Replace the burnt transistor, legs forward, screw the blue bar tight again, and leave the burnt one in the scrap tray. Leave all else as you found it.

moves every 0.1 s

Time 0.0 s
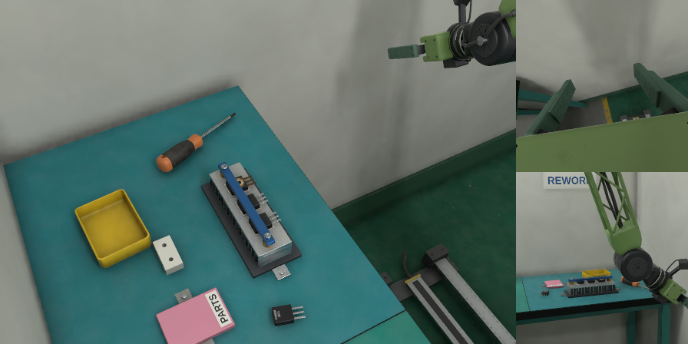C550 R579676483465561571591504541104e632534396

hold
R500493500
R500482500
R501467498
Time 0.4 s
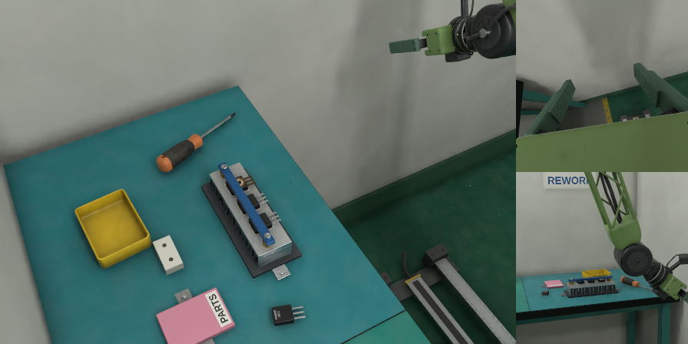C550 R579670483465561571591505541104e633531395

R502455496500500500460
R504461495498506505460
R505479496495516512460
R504493498493522517460
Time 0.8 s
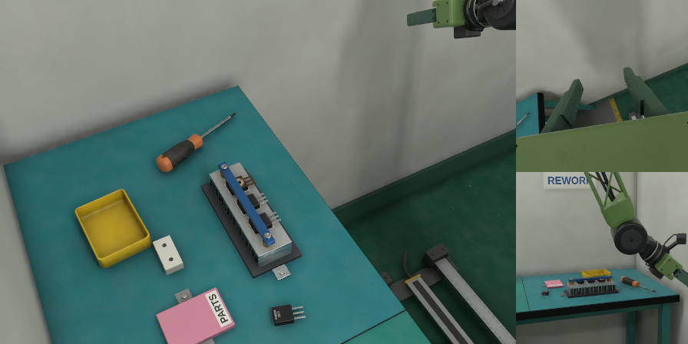C550 R580657481469561573595517526063e638521386

R505496497492525519472
R506496497493526520500
R504497496494525519500
R505498496494525519500
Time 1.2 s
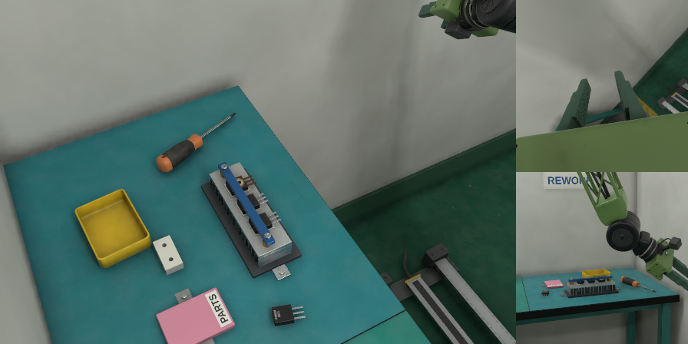C550 R583656480480561576588546486042e636520383

R506498496494526520500
R506498495494525520500
R506498494495525519500
R506499494495526519500
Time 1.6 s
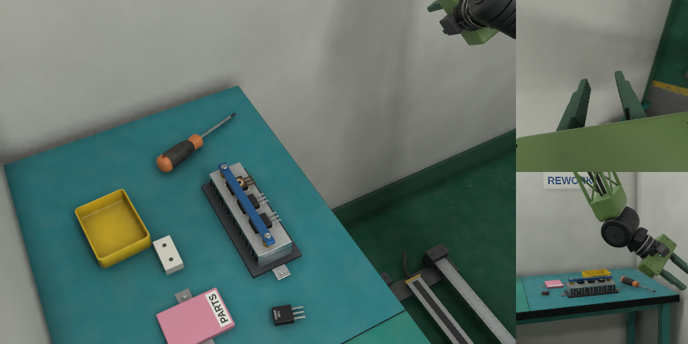C550 R585655478491563577558566453042e634519380

R506500494496526519500
R507499494496526519500
R506499494496526519500
R506500493497526519500
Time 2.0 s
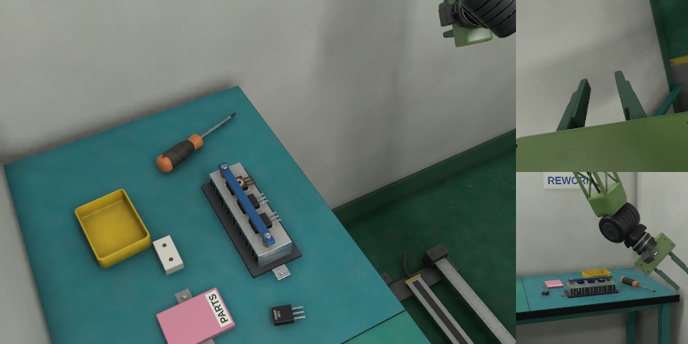C550 R588654475501567574514574434042e633519378

R506500493497526518500
R506500494497526518500
R506500494498527518500
R506500493498527518500
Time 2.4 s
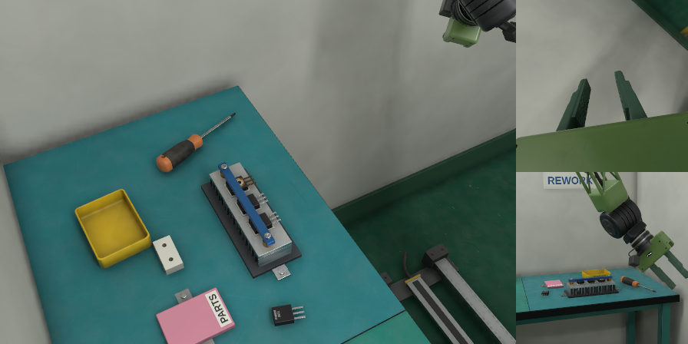C550 R591654472511571569466568435042e632518376

R505500492498527518500
R506500493498527518500
R505500493498527517500
R506500493498527517500
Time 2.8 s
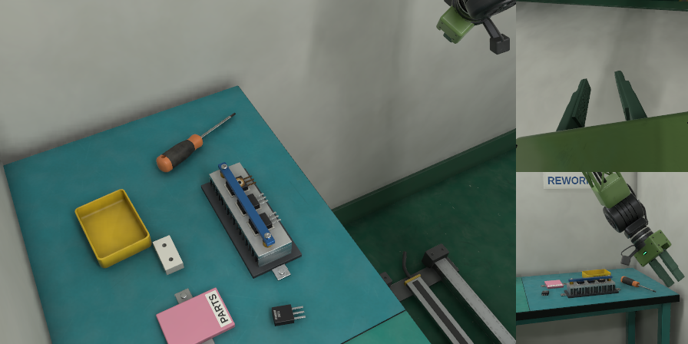C550 R593654469518577561426552456042e632518375

R505500492499528517500
R505500492499528516500
R504500492498528516500
R504500493498528516500
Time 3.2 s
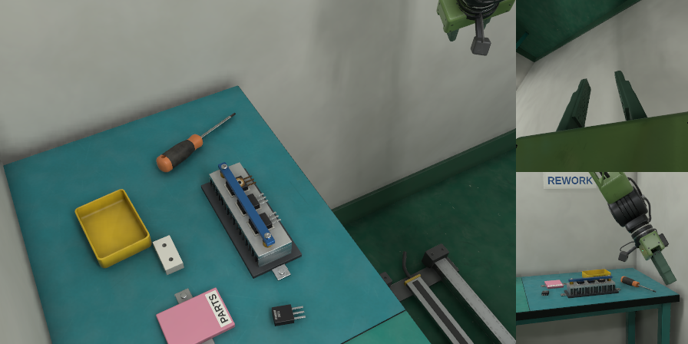C550 R595654465522584550405529493042e634517375

R504500492498528515500
R504500491497529514500
R503500492497529514500
R503500492498529514500
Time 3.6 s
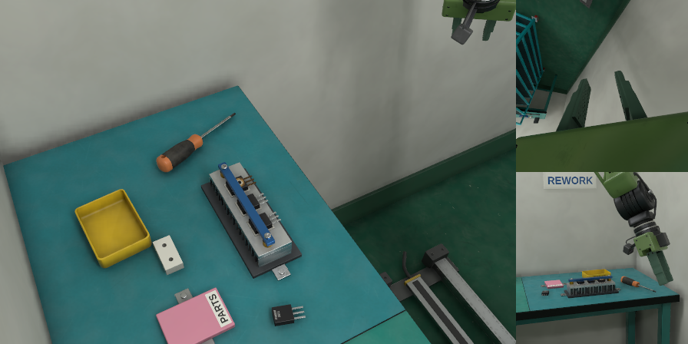C550 R597654462522590537407508535042e636516376

R503500492497529514500
R503500492496529513500
R503500492496530512500
R502500491496530512500
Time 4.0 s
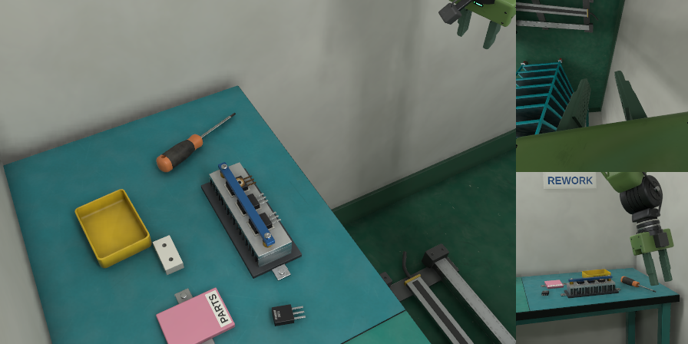C550 R598654458518596524431495573042e639515377

R502499492496530512500
R502499492495530511500
R501500491494530510500
R501500492493529510500
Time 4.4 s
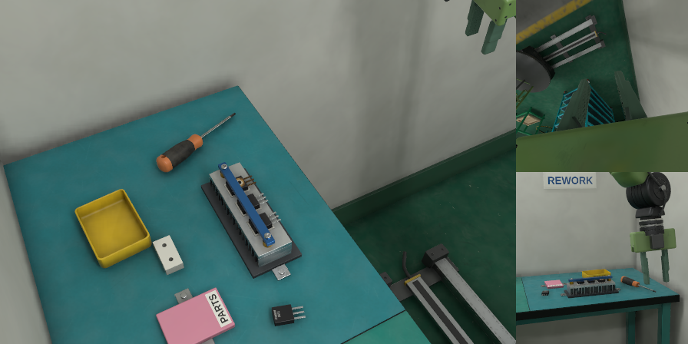C550 R598654454509599510472493596042e643514379

R502499492493529510500
R502499494494524508500
R500499495496517505500
R500500498498510503500
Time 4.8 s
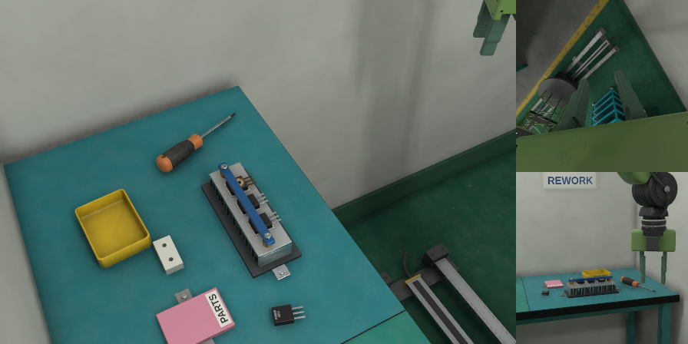C550 R599654452501600501504499600042e647513381

hold
hold
hold
B501500501
B504500506
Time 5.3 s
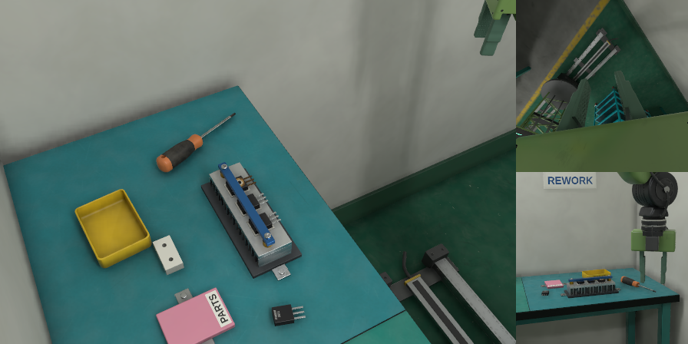C550 R599654452500600500506500600042e648513381

B509500515
B515500526
B522499536
B528498545
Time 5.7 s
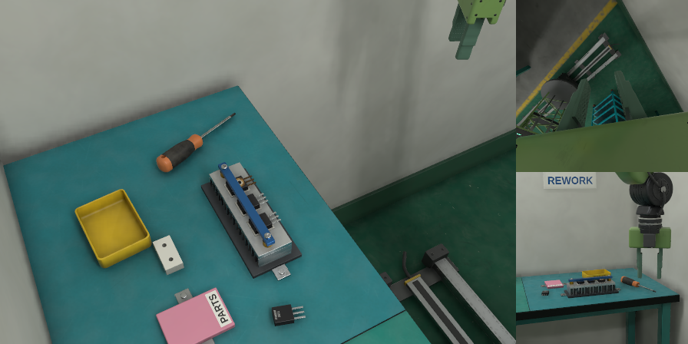C550 R584654448500600500498500600042e638513381

R500500500 B534498553
B539496560
B543493567
B546490572
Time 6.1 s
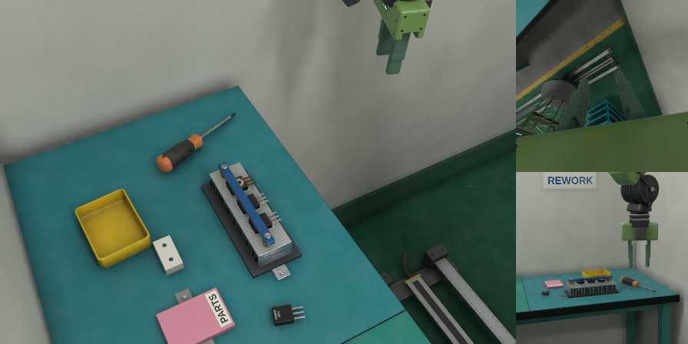C550 R549654438500600500480500598042e614513381

B549487576
B550484578
B549481579
B548478579
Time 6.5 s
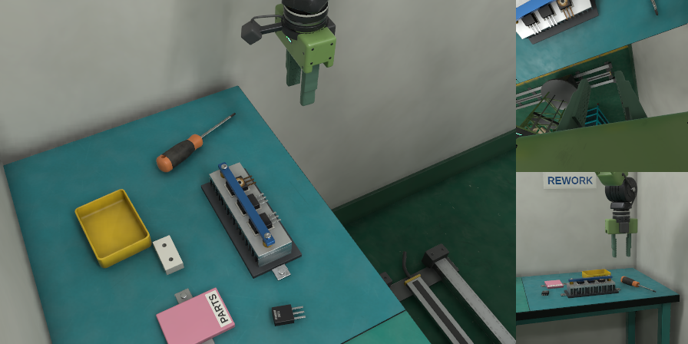C550 R511654417500600500458500591042e587513378

B546476577
B542474574
B537473570
B533474565
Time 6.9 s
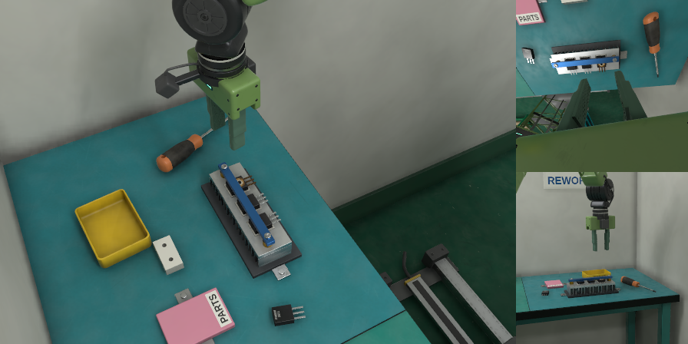C550 R484654393500600500438500579042e567513371

B528476558
B523478550
B518481542
B513485533
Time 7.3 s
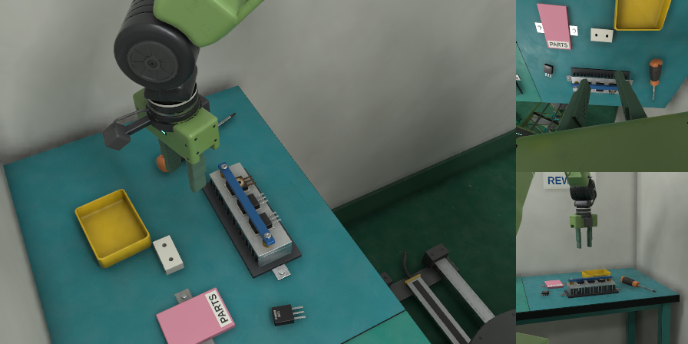C550 R471654373500600500427500568042e557513365

B508490523
B504495512
hold
hold
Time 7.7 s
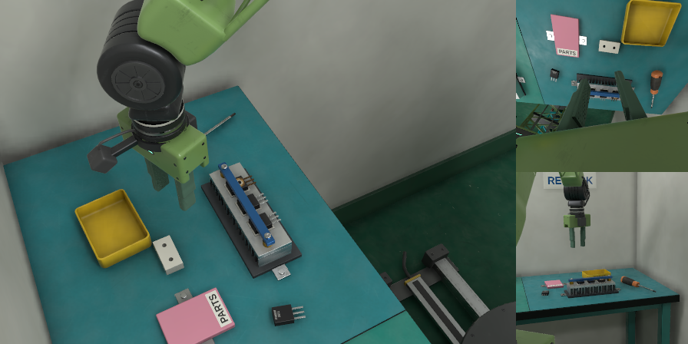C550 R469654367500600500424500565042e555513363

hold
hold
R498503509
R497506520
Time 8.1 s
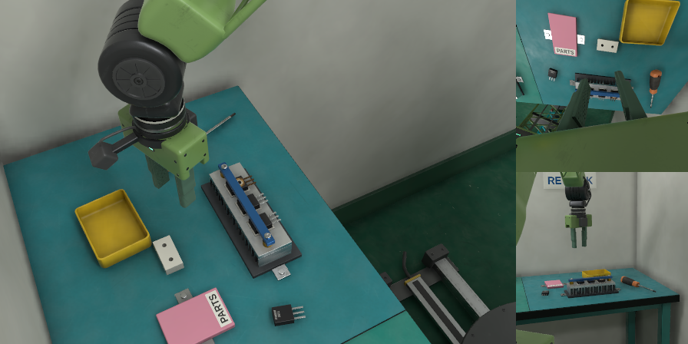C550 R468654370500600500424500565042e555513364

R495509532
R494511539
R492514544
R492514546
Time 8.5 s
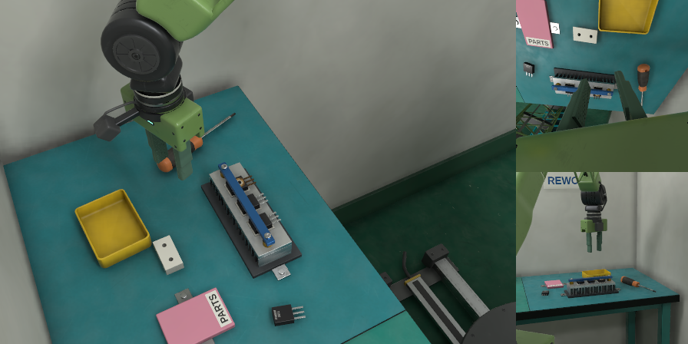C550 R465660387500600500424500565042e550518373

R492513546
R493514546
R492514546
R493513546
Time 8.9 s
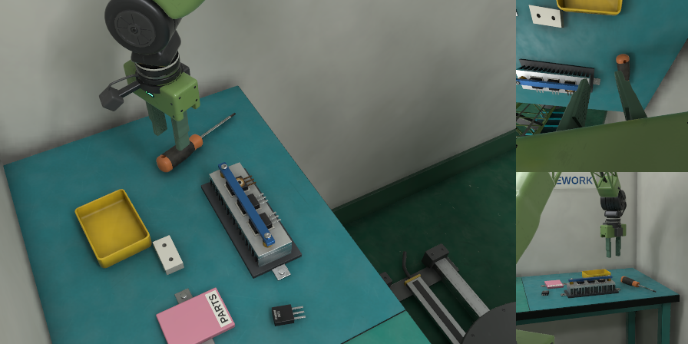C550 R462665407500600500424500565042e546524386

R493514543
R493515539
R495519527
R498522514
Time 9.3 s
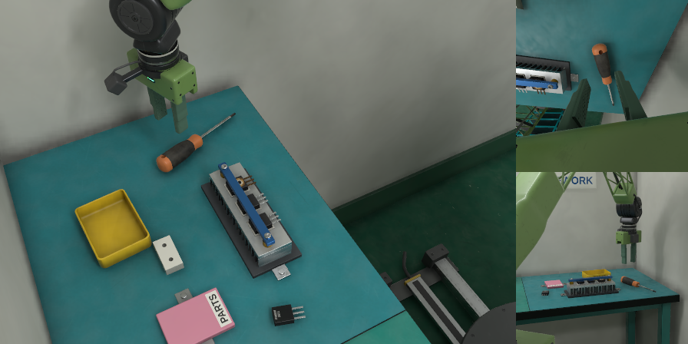C550 R460673422500600500424500565042e541531396

R499521504
R500516501
R500509500
hold
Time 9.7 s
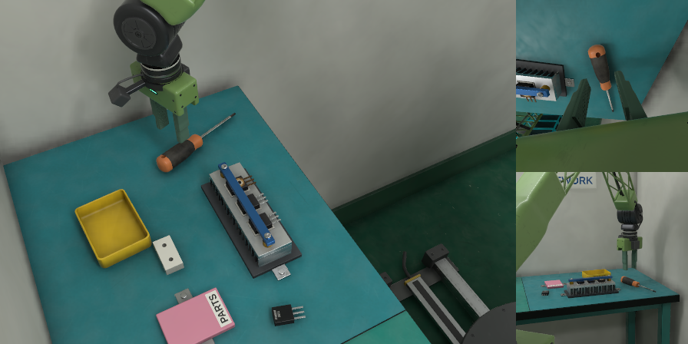C550 R459679422500600500424500565042e538534398

hold
hold
R499507498500501500500
R498515496500502500500
R497522495500502499500
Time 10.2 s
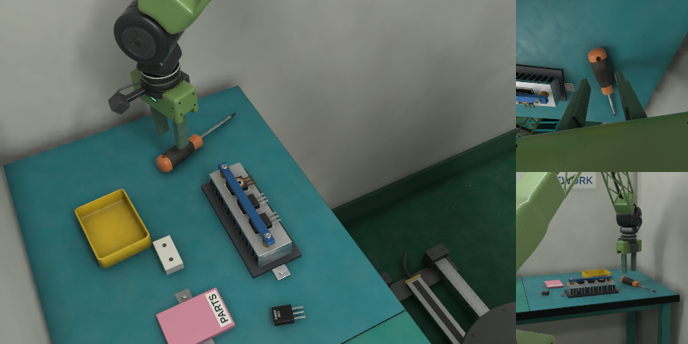C550 R459683421500600500425500566042e536536397

R497524495500502500500
R497526496500502500500
R499524499
R500519500
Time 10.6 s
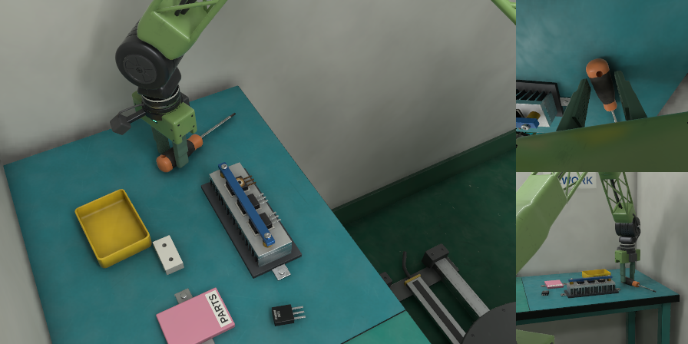C550 R458694420500600500426500568042e531543398

R500514500
R500507500
R500502500500500500460
R500500500500500500460
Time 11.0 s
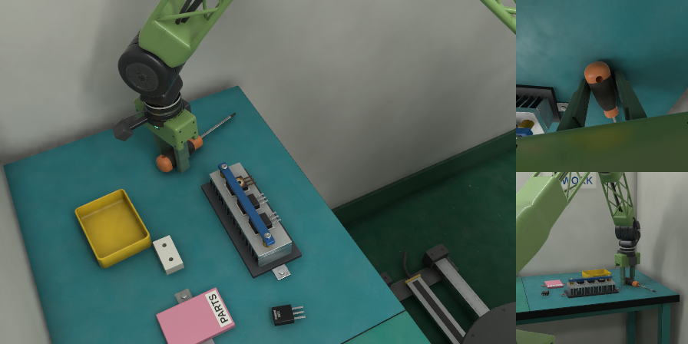C550 R458696420500600500426500568039e529545398

R500500500500500500460
R500500500500500500466
hold
hold
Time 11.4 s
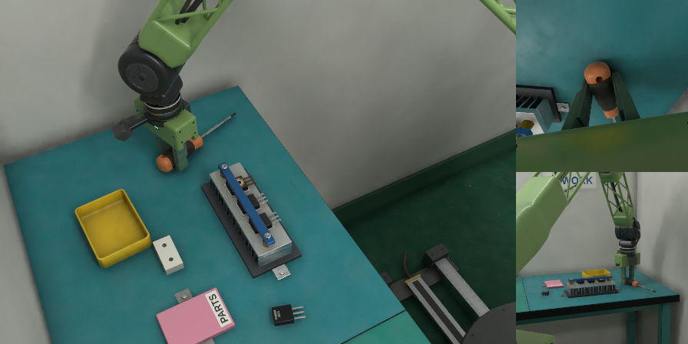C550 R458697420500600500426500568033e529545398

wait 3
R500497500
R500493500
R500489500
R500486500
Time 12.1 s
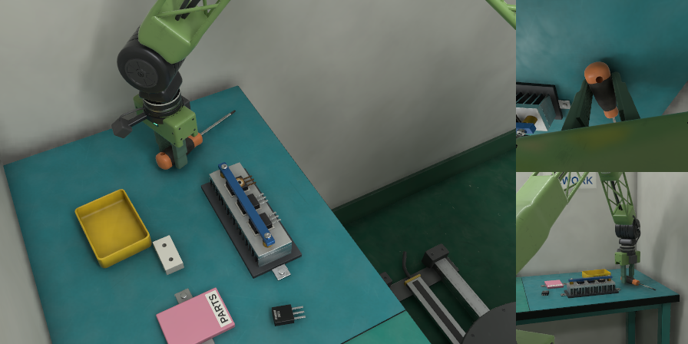C550 R458694420500600500426500568033e530544398

R500485500
R500488500
R500494500
hold
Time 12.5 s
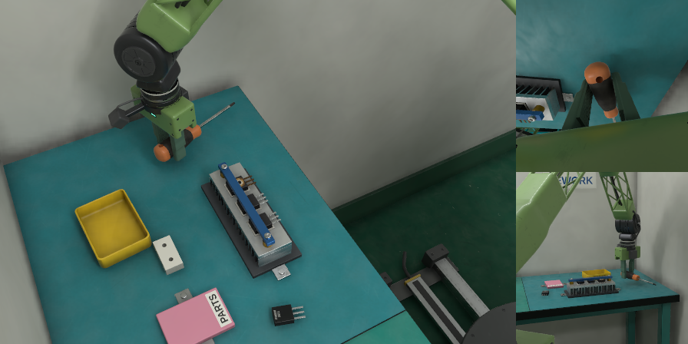C550 R458689420500600500426500568033e533541397

hold
hold
R500488500
R500475500
R500461500
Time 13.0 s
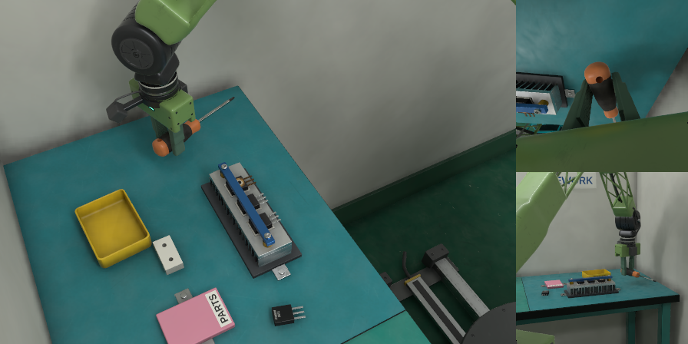C550 R458684420500600500426500568033e535538397

R500454500
R501448498
R500450495499500501500
R497466493495502508500
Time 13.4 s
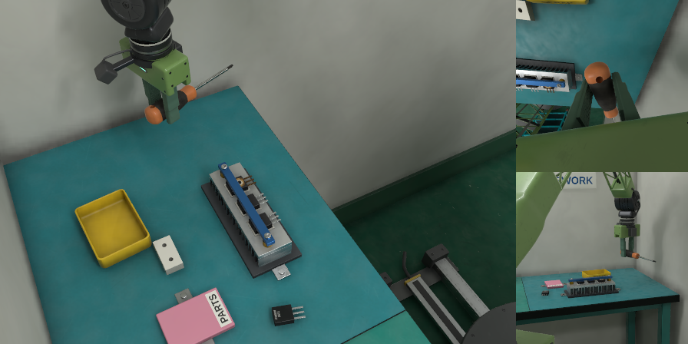C550 R458663419499600500426500568033e544527393

R495482493490504516500
R494489494488505519500
R494490494489505517500
R495491494490504515500
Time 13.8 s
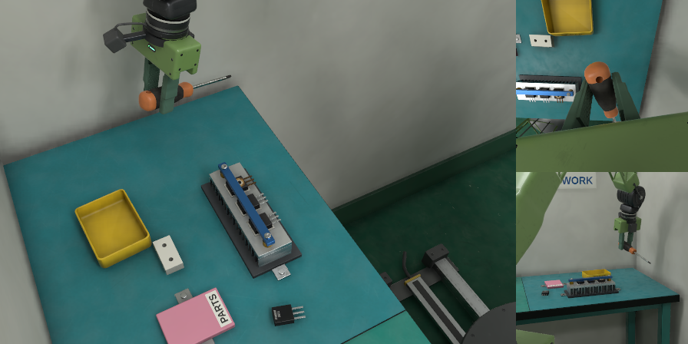C550 R455656416475596485432494573033e553520396

R496491495491503514500
R496492496492504514500
R496493496492504513500
R497492495492503512500
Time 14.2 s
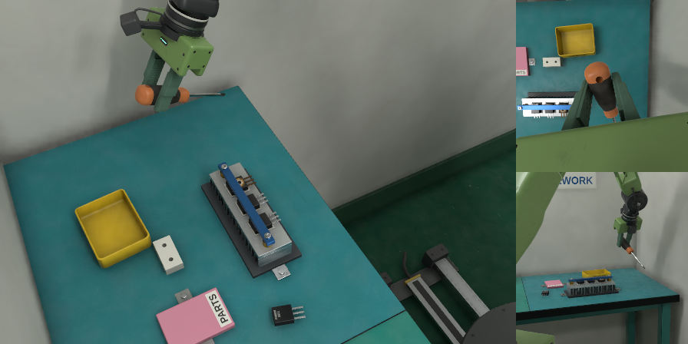C550 R454653413455586475438490578033e558517399

R497491495492503512500
R496491495492503513500
R496490495491503513500
R496489495491504514500
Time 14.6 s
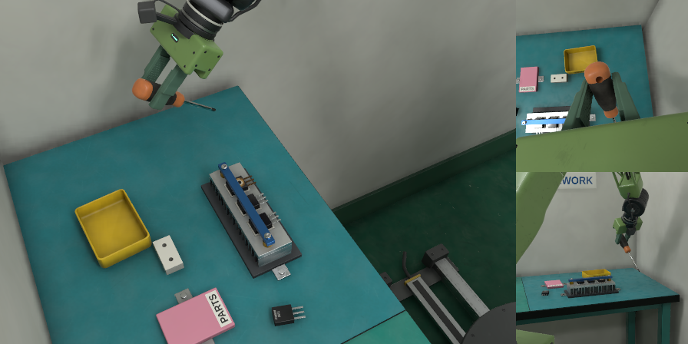C550 R452648411439572468443489582033e561516402

R496488494490504516500
R496487493489505517500
R496485494488505519500
R496481493486506523500
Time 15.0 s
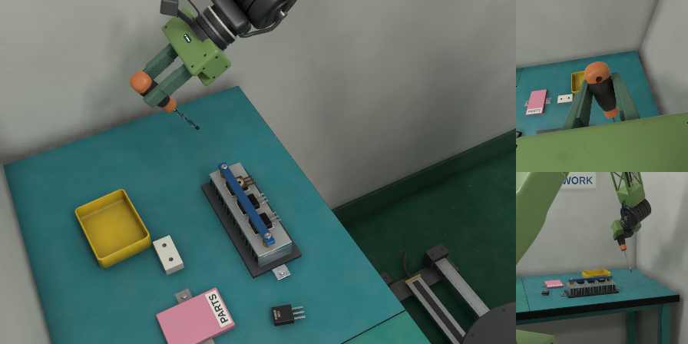C550 R450643408421549463452489587033e560517405

R495479493483506526500
R496479493483507527500
R497481494483507526500
R499485495485506524500
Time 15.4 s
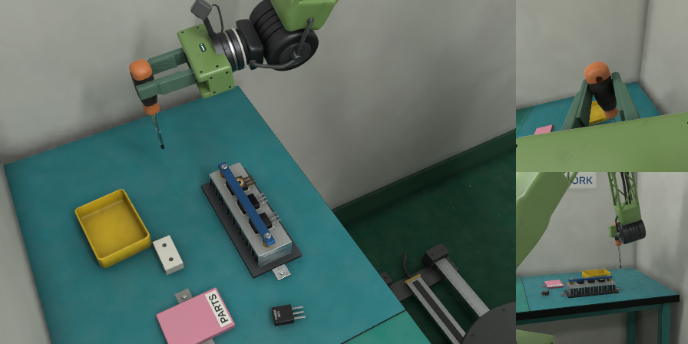C550 R449634405406506465465495594033e552525408

R500494497488504519500
R500507497493502511500
R500519497
R500525498
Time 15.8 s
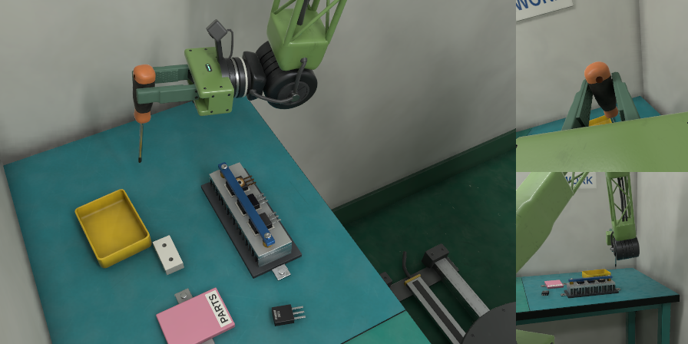C550 R449636404406486470470500595033e542535409

R500525499
R500524499
R500524499
R500522500
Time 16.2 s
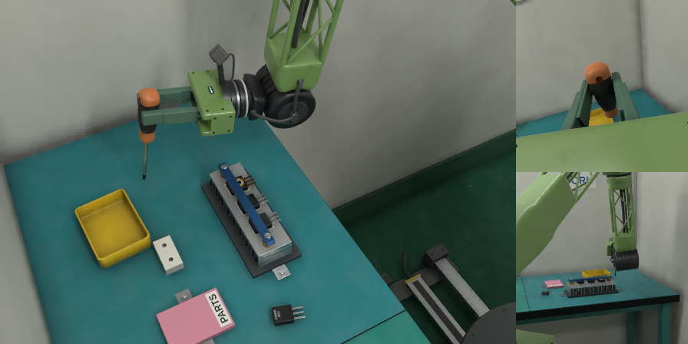C550 R449647404406486470470500595033e535544412

R502518501
R511513503500500499500
R518510505501500497500
R519510506502500493500
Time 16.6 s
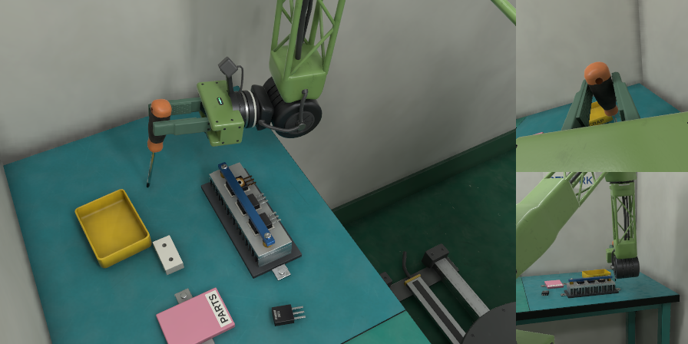C550 R453652405406486470469500595033e534548416

R516510506503500490500
R513510504504500488500
R513510503504500487500
R513510503504500485500
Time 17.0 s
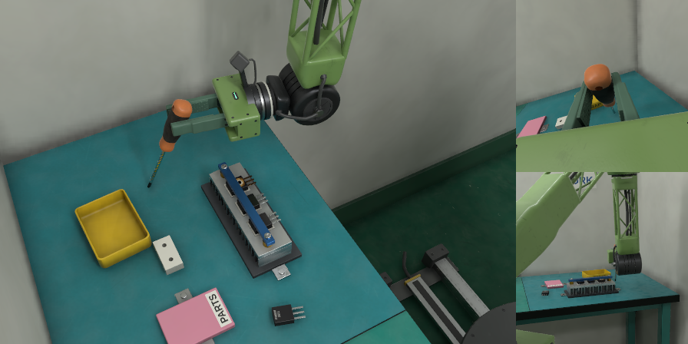C550 R460656408405502470470499595032e540542417

R512510503504499483500
R512510503504499483500
R512510503504500483500
R511510503505500482500
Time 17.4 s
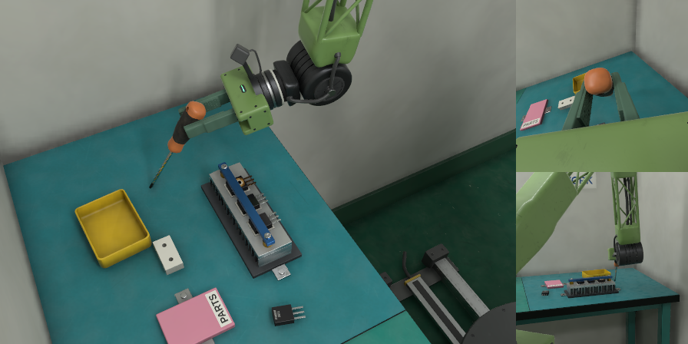C550 R465660409408524471470500595032e548532416

R511510503505500482500
R511509503505500483500
R511509503505500483500
R511509503505500484500
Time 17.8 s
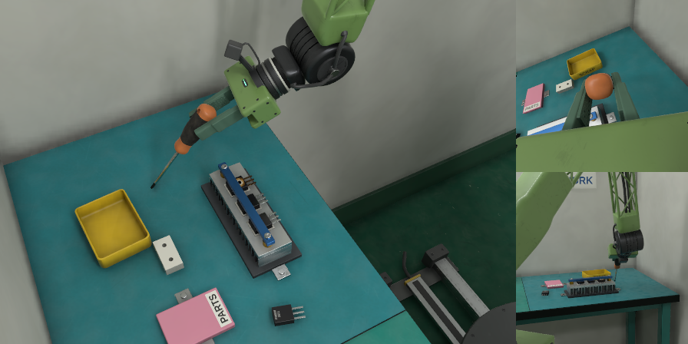C550 R469664411416548473470500595032e555524412

R511509503505500484500
R510509504505500485500
R510508504504500486500
R509508503504500488500
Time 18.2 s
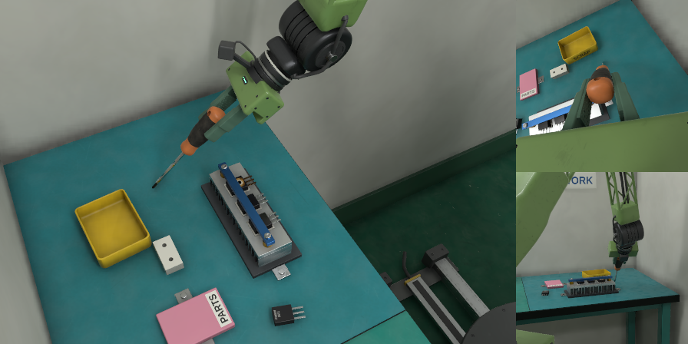C550 R474667412427565477470500595032e559519408

R509507502503500490500
R505505501502500494500
hold
hold
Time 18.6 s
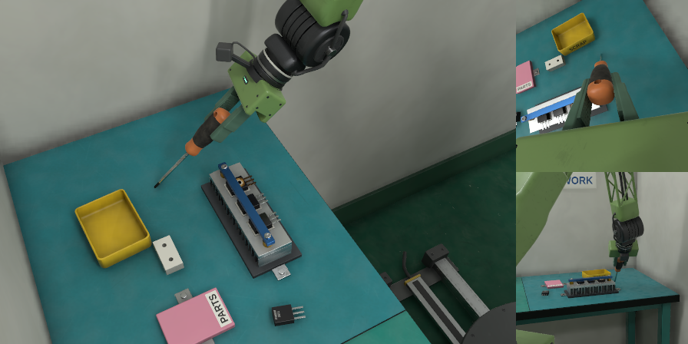C550 R476669413432570479470500595031e560518407

R500490500
R501476500
R502459499
R502453497500500500500
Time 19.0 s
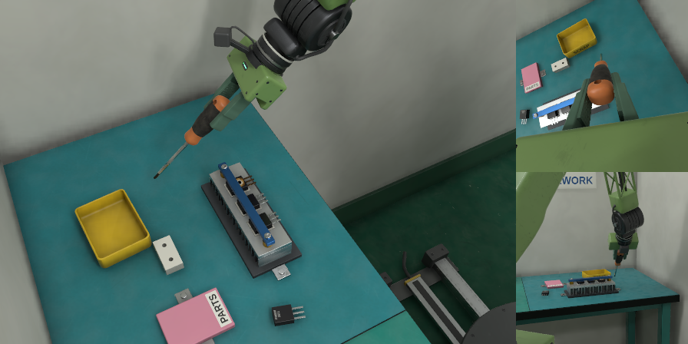C550 R476659413434572479469500595031e567511403

R507458490501500496500
R511469482502500491500
R513480478503500490500
R513488478503500490500
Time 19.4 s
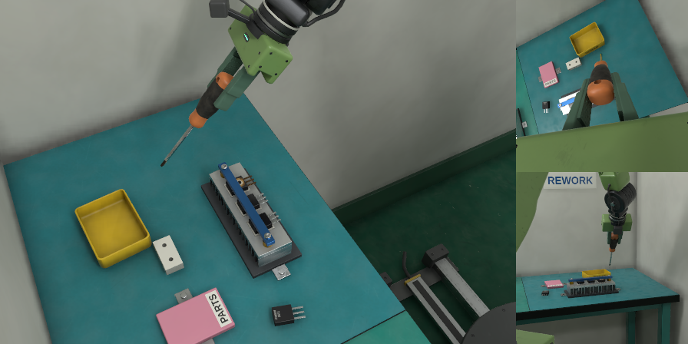C550 R481645406442579481470500595031e580501392

R513492480503500490500
R512493482503500490500
R511493482503501491500
R511494482502501492500
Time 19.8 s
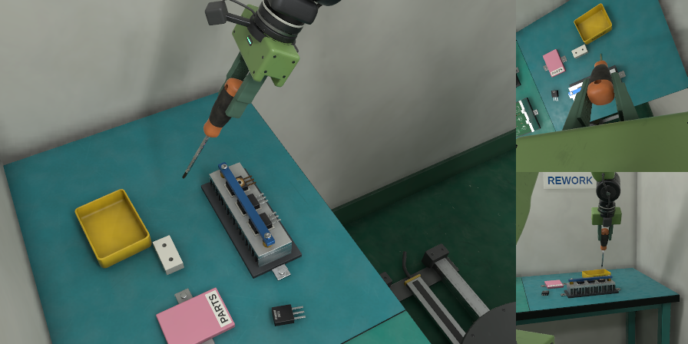C550 R486641398453587486470500595031e585497384

R511495482502500492500
R511495482502500491500
R511495479503500490500
R512495478503500489500
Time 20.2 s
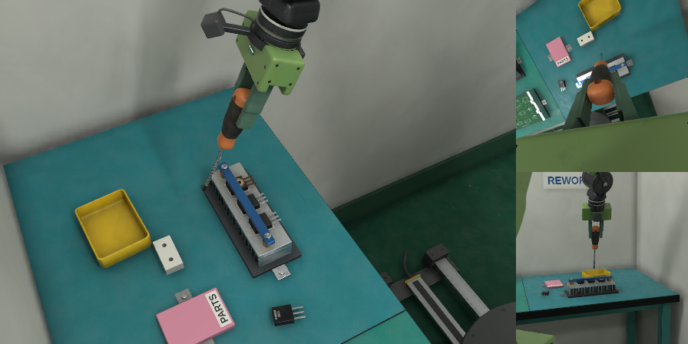C550 R491639389465593489470500595031e587494377

R514495475504500488500
R516495470504500486500
R518495466505501484500
R519496464505501482500
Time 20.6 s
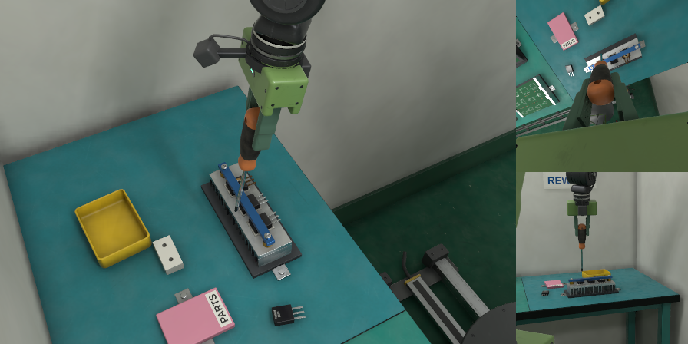C550 R498637377485599496471500596031e588493369

R516500469504500485500
R509508482503500491500
R504511494
hold
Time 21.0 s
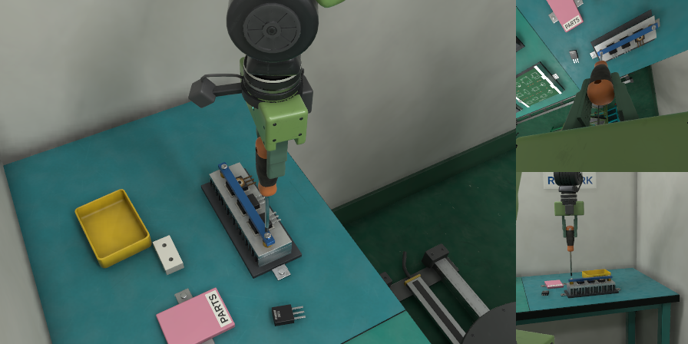C550 R502639368500600501471499596031e584495363

R500501500
hold
hold
R500503500
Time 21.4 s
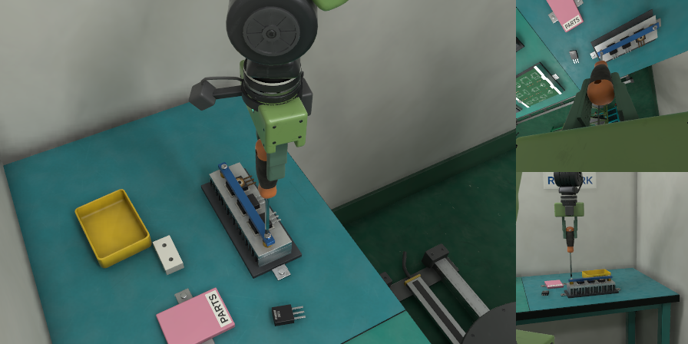C550 R502640368500600500471500596031e584495363

R501506500
R500507501
R500505500500498500500
R499505500500483500500
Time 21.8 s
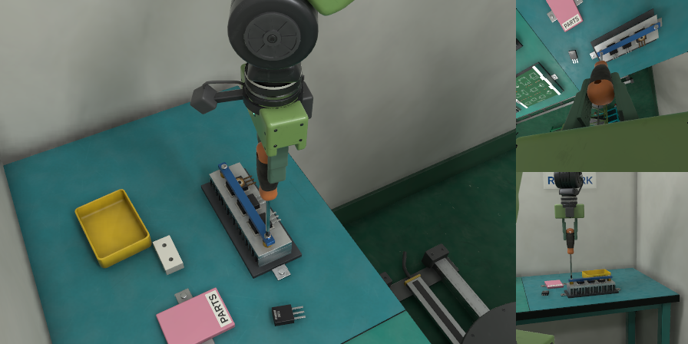C550 R503641368500600500470500595031e583495363

R499505501500468500500
R499504501499461500500
R499504501499459500500
R498504500500459500500
